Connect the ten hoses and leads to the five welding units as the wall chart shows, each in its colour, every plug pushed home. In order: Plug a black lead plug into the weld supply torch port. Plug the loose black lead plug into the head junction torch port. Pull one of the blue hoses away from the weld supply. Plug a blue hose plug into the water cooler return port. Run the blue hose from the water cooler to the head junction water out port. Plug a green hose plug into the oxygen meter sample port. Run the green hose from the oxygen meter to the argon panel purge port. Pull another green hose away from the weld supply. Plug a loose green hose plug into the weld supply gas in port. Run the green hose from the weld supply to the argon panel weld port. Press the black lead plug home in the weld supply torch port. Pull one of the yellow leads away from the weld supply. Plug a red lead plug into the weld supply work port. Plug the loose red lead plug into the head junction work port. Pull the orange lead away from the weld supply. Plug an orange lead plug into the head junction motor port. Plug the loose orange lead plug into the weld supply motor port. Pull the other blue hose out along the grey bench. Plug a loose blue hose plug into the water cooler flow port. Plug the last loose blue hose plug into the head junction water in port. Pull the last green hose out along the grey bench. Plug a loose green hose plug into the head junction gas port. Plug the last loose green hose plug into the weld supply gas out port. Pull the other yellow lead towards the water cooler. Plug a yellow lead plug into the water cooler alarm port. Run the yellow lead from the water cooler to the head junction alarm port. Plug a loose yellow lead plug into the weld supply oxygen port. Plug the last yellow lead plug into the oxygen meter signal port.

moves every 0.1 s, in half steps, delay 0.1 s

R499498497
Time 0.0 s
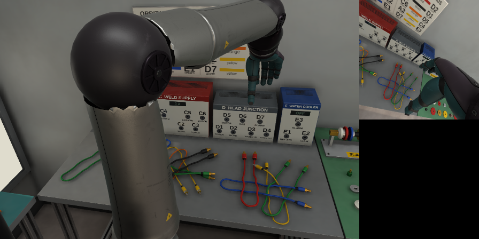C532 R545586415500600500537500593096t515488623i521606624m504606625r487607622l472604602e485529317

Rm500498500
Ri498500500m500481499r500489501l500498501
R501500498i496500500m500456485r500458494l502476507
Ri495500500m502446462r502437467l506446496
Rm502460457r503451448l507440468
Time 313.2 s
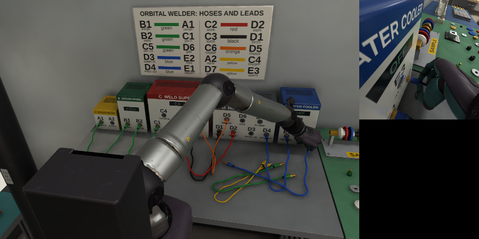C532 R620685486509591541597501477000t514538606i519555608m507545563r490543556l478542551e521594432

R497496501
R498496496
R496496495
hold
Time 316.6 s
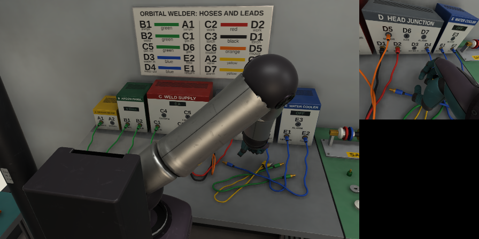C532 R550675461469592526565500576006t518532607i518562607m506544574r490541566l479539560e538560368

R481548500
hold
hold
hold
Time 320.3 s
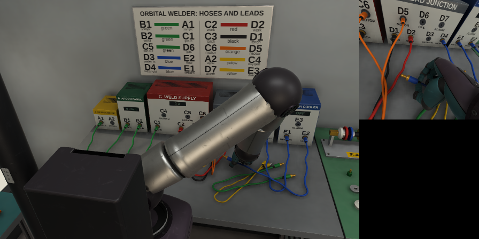C532 R544687463467591525561500579000t518536606i519556607m506545567r491541559l479541554e544569377

R512384500500558500500
R526390515502566501500m500500499
R543408533503570499500t501504498i501496498m500501498r499501499l500500499
R555438548503570499500t501505497i501495497r499501498l500501498
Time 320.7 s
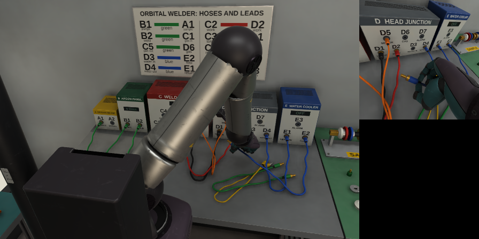C532 R547671465476591533582501557000t517536606i519555608m506544567r490541559l479541554e525551385

R561468559503568499500t501506497i501494497m500501498
R563494568503566499500t501507497m500500498r500501498
R557526566503566499500i501494497m500500498l500500499
R547562564501568498500
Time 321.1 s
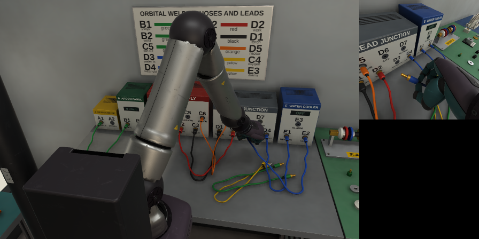C532 R557667474489591541597502523000t518537606i519555607m507545564r490543557l478542552e505547404

R534588558501566496500
R525602557502560494500r500500499
R518592560502546494500
R513566564
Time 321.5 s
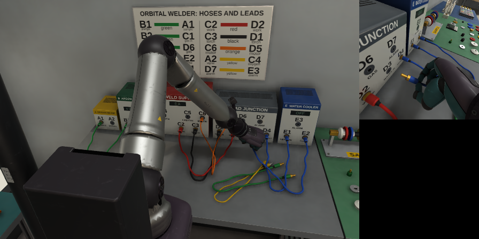C532 R564681482504591542599502487000t518537606i519555607m507545563r490543556l478541551e482566434

R509538556
R505518537
R503508517501502498500t500504499i500497499
Rt500503499m500500501r500500501
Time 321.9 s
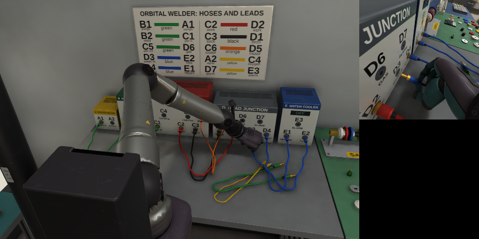C532 R565688491508590542598500480000t518537606i519555607m507545563r490543556l478541551e466590446

Rm500500502l501500501
Rr500500502
R499500497m500500502l501499502
hold
hold
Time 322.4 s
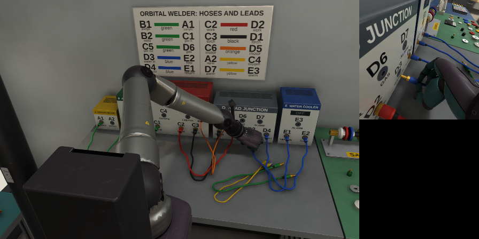C532 R565688491509590543598500479000t517536607i519555608m507545565r490543558l479541553e465592447

R501500496
hold
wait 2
R507498500
R513500502
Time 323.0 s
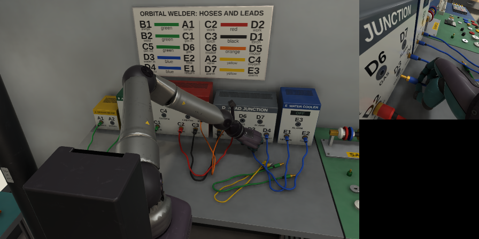C532 R565688491509590542598500479000t517536607i519555608m507545566r490543558l479540553e466591447

hold
hold
R504498498
hold
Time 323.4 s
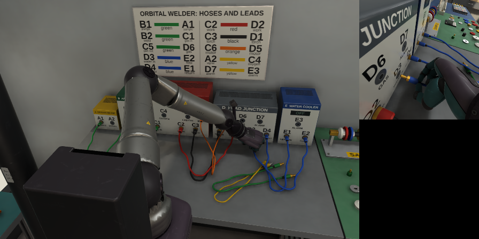C532 R567688491509590542598500479000t517536607i519555608m507545566r490543558l479540553e467592447

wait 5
R500498500
hold
hold
hold
hold
R499498502
R501498506
